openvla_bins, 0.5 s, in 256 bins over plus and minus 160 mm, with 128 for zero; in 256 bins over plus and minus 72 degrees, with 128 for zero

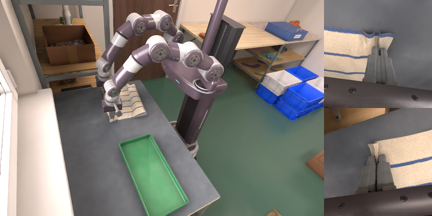R -363 -110 1163, -24 54 81, 92 -15 37, 7. L -278 42 1021, -22 60 77, -92 14 -37, 2. Base. Camera 778, 15 -72 -67

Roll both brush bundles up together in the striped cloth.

130 120 121 128 128 128 15 130 120 121 128 128 128 5 128 128 128
